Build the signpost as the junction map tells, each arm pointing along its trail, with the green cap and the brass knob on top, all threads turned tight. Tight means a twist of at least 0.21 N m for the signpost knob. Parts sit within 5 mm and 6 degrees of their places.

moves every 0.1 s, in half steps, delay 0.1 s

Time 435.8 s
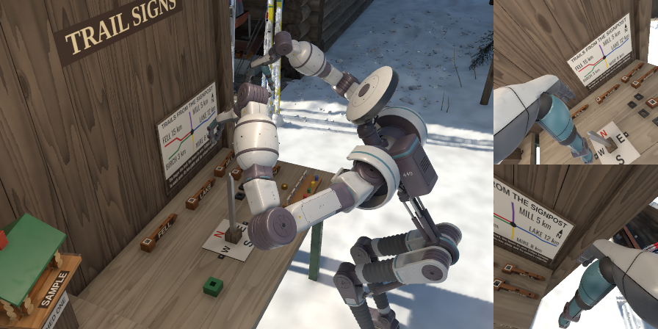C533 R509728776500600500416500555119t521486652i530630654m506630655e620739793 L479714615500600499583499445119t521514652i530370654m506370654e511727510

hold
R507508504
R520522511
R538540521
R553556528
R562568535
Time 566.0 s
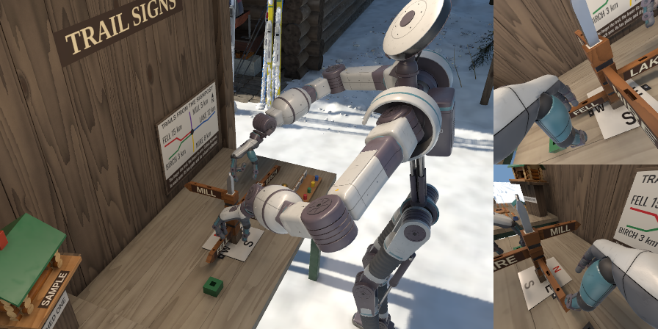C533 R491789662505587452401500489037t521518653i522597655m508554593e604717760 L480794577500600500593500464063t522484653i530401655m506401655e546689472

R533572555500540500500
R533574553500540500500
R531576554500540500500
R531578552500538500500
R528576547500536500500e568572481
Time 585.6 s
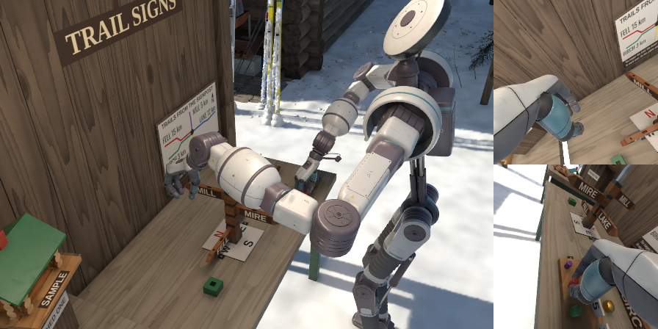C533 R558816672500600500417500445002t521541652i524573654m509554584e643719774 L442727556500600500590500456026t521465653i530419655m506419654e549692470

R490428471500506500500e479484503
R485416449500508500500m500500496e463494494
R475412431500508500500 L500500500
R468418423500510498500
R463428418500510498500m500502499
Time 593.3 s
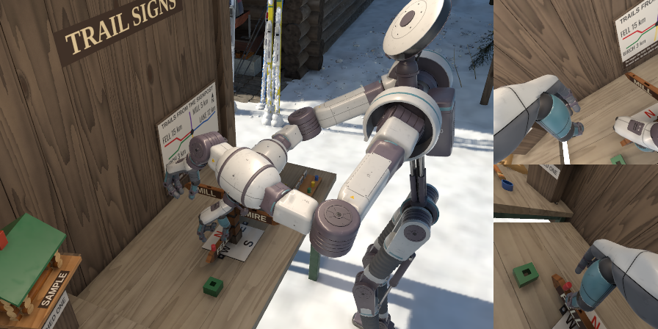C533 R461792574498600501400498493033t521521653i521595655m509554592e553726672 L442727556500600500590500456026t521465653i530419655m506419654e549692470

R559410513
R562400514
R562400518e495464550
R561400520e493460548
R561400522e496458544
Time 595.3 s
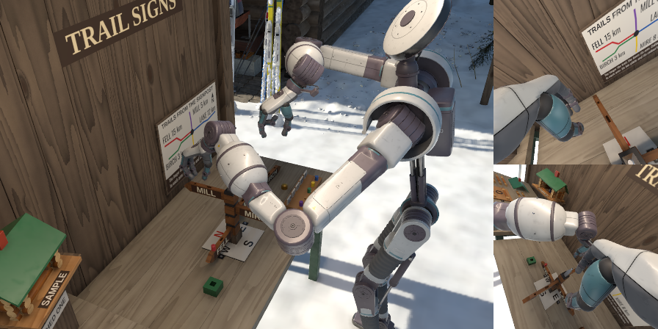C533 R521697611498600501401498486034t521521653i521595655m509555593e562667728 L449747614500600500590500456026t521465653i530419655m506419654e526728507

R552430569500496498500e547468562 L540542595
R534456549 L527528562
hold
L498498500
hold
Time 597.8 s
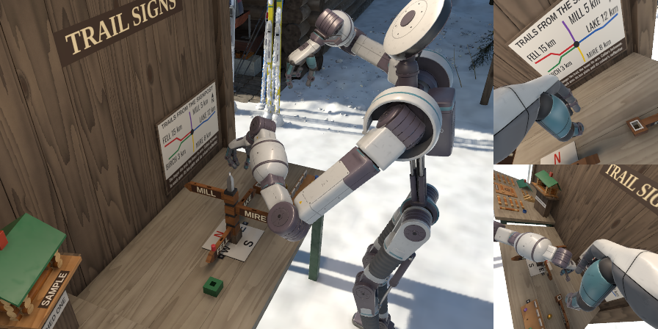C533 R547686680500600500403500477034t521521653i521595655m509555593e623677777 L492779675500600500590500457026t521465653i530419655m506419654e529757552

R505566595 L588548563
R502572591500498500500 L591548560e529534554
R500578588 L592548556
R497582585 L594546554
R494586581 L597548551
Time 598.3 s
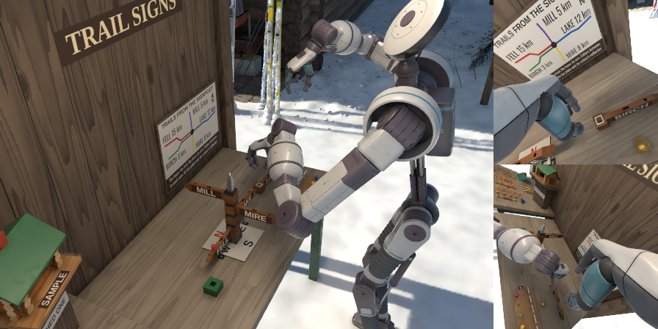C533 R547706703500600499403500475034t521521653i521595655m509555593e651688782 L516790690500600500590500457026t521465653i530419655m506419654e537767566

R493588576e580518502 L598546547e543534545
R492592572e570514499 L602548540e544532541
R488592569e558516497 L602546538e546530539
R487598567e546520494 L605550532e552532534
R485598564e538518494 L602548529e552532532
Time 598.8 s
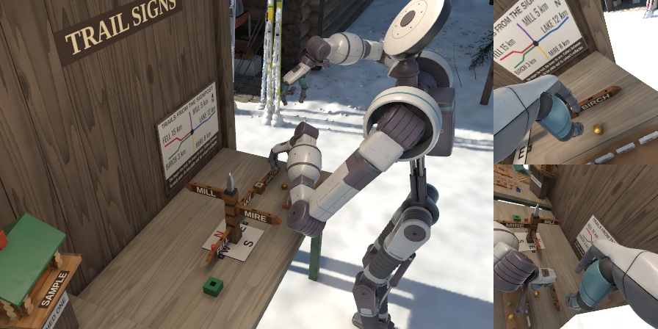C533 R545727720501600499403500475034t521521653i521595655m509555593e668693782 L539801699500600500590500457026t521465653i530419655m506419654e549775576

R484600560 L595548524e550528526
R483602556 L580544516
R482602553 L557534511
R483606549 L538530505
R479604547 L518518502
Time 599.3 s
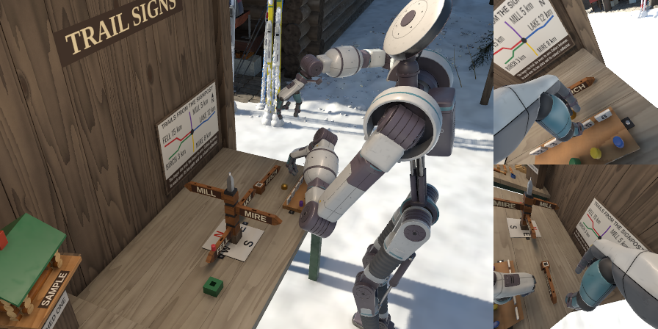C533 R540756735501600499403500475034t521521653i521595655m509555593e673699780 L558812704500600500590500457026t521465653i530419655m506419654e559781581

R478608542 L506508499
R477608540
R478610534e483534494
R479604528
R481596520
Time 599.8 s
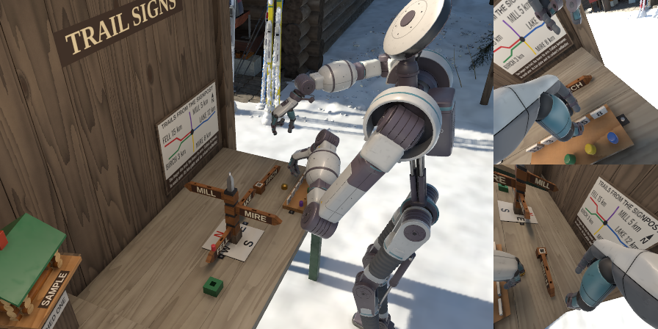C533 R535784744501600499403500475034t521521653i521595655m509555593e669709778 L558813704500600500590500457026t521465653i530419655m506419654e560782581

R485576513
R488558506
R494532501
hold
R500500500
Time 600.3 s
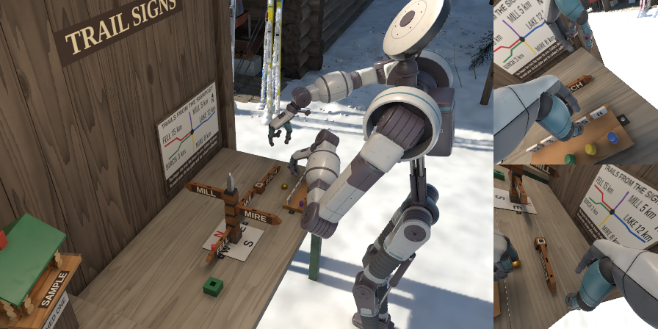C533 R533794745500600499403500475034t521521653i521595655m509555593e666714777 L558812704500600500590500457026t521465653i530419655m506419654e560782581

hold
hold
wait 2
R498500498
hold
hold
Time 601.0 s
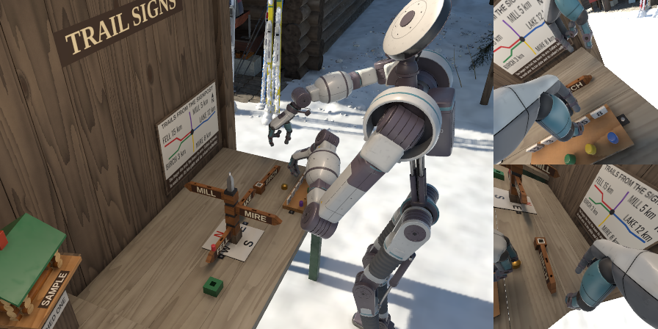C533 R533794745500600499403500476034t521521653i521595655m509555593e666715777 L558812704500600500590500457026t521465653i530419655m506419654e560782581

hold
L498506500498500500500
L498514500
L498522500
L498526500
L498524500
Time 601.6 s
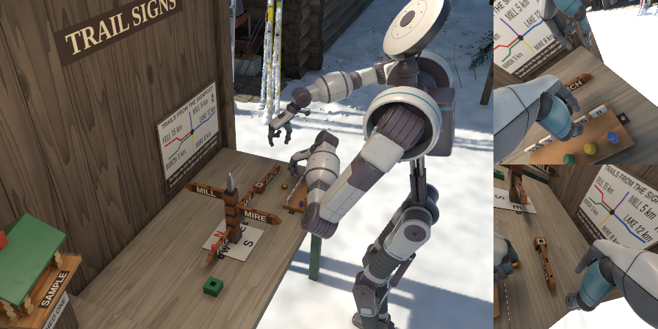C533 R533794745500600499403500476034t521521653i521595655m509555593e666715777 L558816703500600499590499457026t521465653i530419655m506419654e561782580

L498522500e499498496
L500518498
L500512500
L502508500500500500500
hold
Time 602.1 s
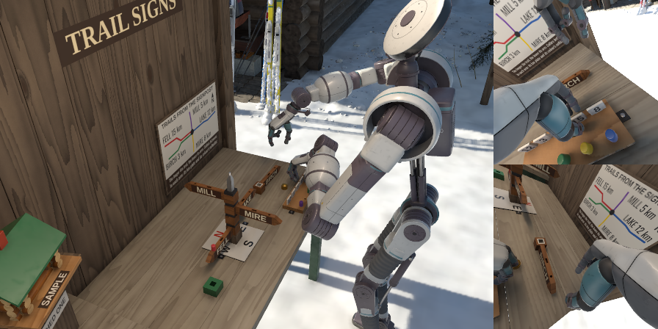C533 R533794745500600499403500476034t521521653i521595655m509555593e666714777 L558820703500600499590499457026t521465653i530419655m506419654e561782579

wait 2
Lt500498500i500502500m500501500
Lt500495500i500505500m500505500
Li500505500
Lt500496500i500506500m500505500
Lt500496500i500506500m500505500
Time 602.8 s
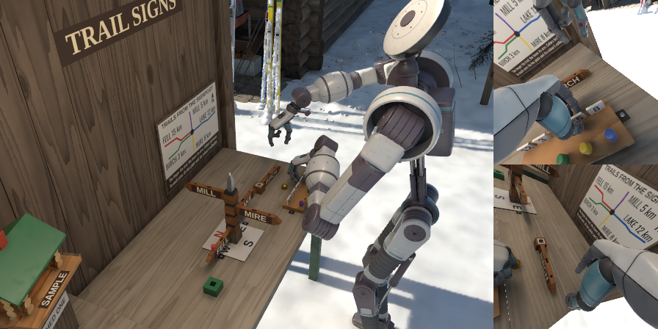C533 R533794745500600499403500476034t521521653i521595655m509555593e666714777 L558820703500600499590500457018t521461653i530424655m506423654e561782579

Lt500496500i500506500m500505500
Lt500496500i500506500m500505500
Lt500496500i500506500m500505500
Lt500496500i500506500m500505500
Lt500498500i500503499m500505500
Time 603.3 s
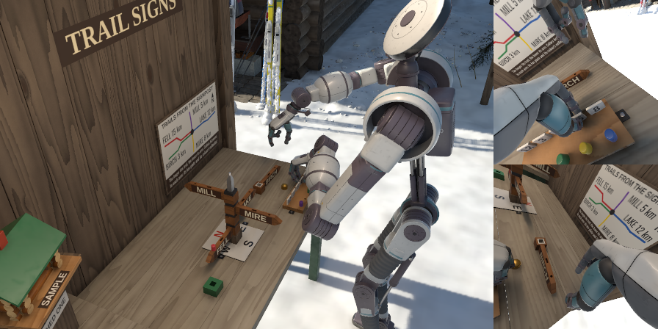C533 R533794745500600499403500476034t521521653i521595655m509555593e666714777 L558820703500600499590500457004t522456653i530433656m506431655e561782579

Lt500495498i499505498m500501499
Lt501484495i499511496m500503498
Lt503474490i499517493m500506496
Lt503472489i499519492m500508496
Li499520491m501509496
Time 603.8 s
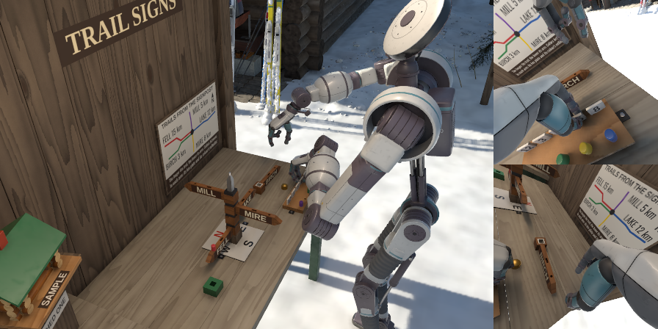C533 R533794745500600499403500476034t521521653i521595655m509555593e666714777 L558820703500600499590500457001t521454653i530434655m505432654e561782579

L500494500
L500486500
L500474500
L500464500
L498450500
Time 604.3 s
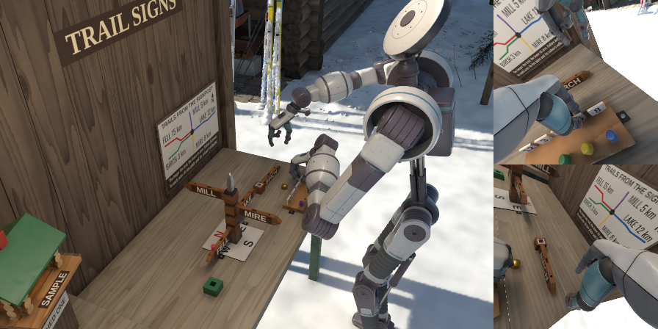C533 R533794745500600499403500476034t521521653i521595655m509555593e666714777 L558817703500600499590500457000t521454653i529434655m506432654e560782580

L493436503e480486518
L482414506e469480528
L470400507e463474535
L459396509e463472537
L448396513e459466538
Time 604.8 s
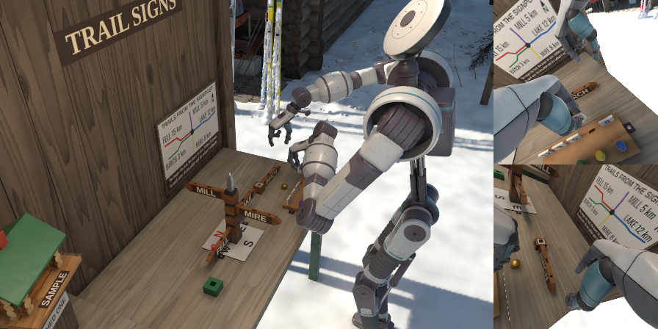C533 R533794745500600499403500476034t521521653i521595655m509555593e666715777 L552794705500600499590500457000t521454653i529434655m506432654e553777586

L440402513e457462535
L431408513e456460533
L426414512e455458529
L420420510e453458524
L416422508e435442514
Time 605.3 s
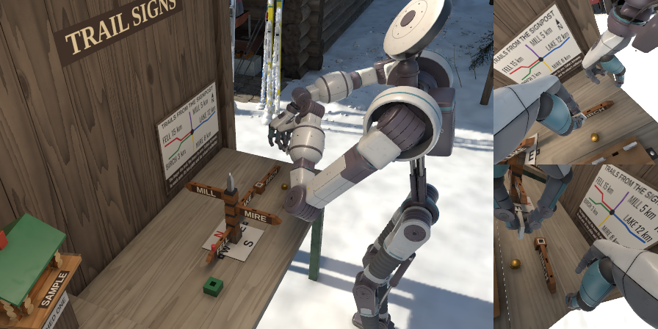C533 R533794745500600499403500476034t521521653i521595655m509555593e666714777 L534771708500600499590500456000t521454653i529434655m506432654e542767594

L412426507e407414501
L409426504e388386487
L405430501e404392482
L404434497e434422483
L405438493502500498500e458446486
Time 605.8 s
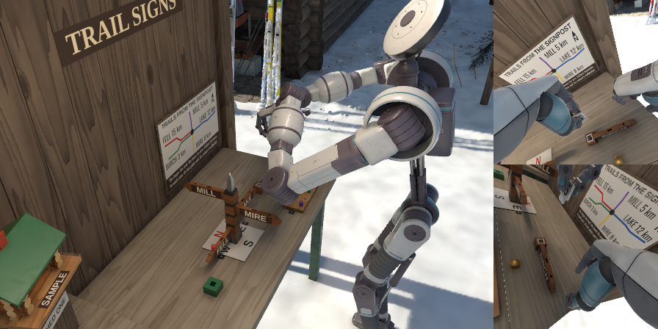C533 R532794745500600499403500476034t521521653i521595655m509555593e666714777 L511753708500600498590500457000t521454653i529434655m506432654e520743592

L404440488
L399440483
L401448477
L400452471
L402454463
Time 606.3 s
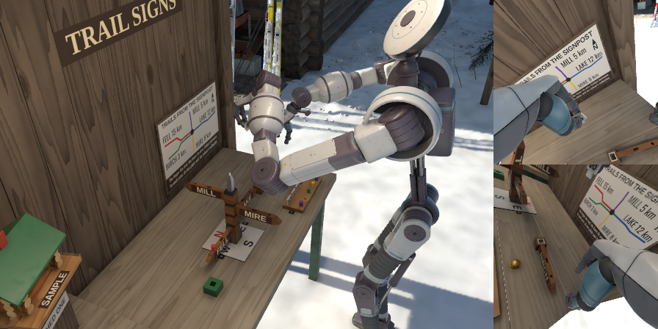C533 R533794745500600499403500476034t521521653i521595655m509555593e666714777 L486739703500600499590499456000t521454653i529434655m506432654e512733588

L403456455e474462461
L406462444e476466452
L412468435e480472444
L421478423
L425482413
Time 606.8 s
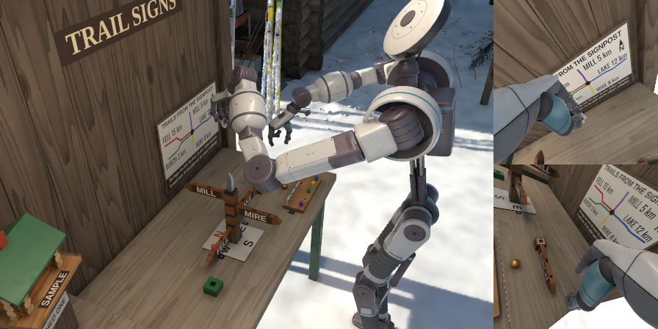C533 R533794745500600499403500476034t521521653i521595655m509555593e666714777 L465730690500600499590499456000t521454653i529434655m506432654e507725575

L438490404
L447498398
L461508393e506504403
L471514391e511504398
L482522389
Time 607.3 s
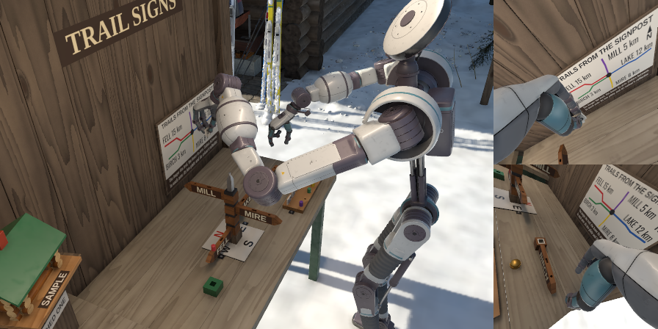C533 R533794745500600499403500476034t521521653i521595655m509555593e666715777 L451729665500600499590500456000t521454653i529434655m506432654e507725552

L490526389
L498534391
L504540392e543524401
L510546394
L515550397500498498500
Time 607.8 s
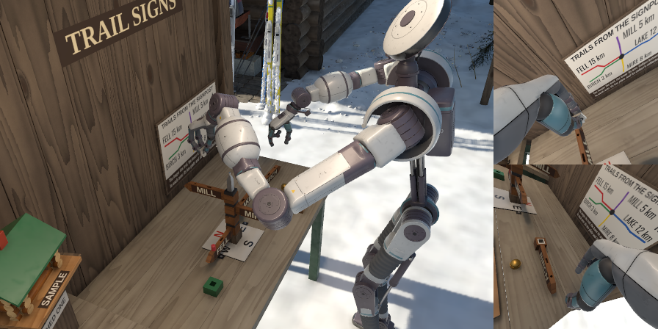C533 R533794745500600499403500476034t521521653i521595655m509555593e666714777 L450737637500600500590500456000t521454653i529434655m506432654e517730526

L519554400t505473489
L522558404500500500500
L525564407
L526568412
L525574416
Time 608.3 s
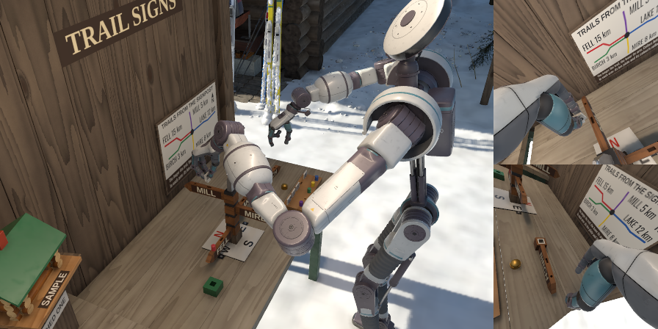C533 R533794745500600499403500476034t521521653i521595655m509555593e666714777 L457754610500600500590500457000t521454653i529434655m506432654e533729500

L526580422
L526586430
L526594438
L522600448e544484451
L518602455
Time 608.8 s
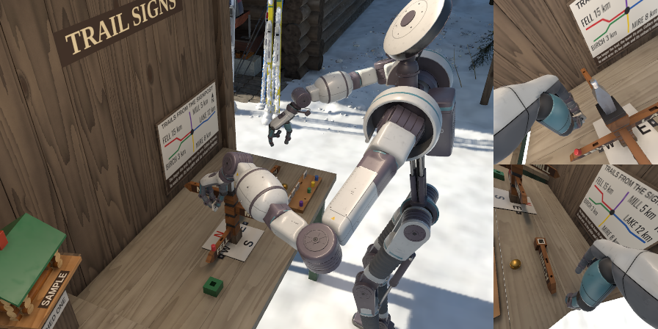C533 R533794745500600499403500476034t521521653i521595655m509555593e666714777 L463774594500600500590500457000t521454653i529434655m506432654e547724482

L513594470
L508582481
L504562491
L503544497
L502520500
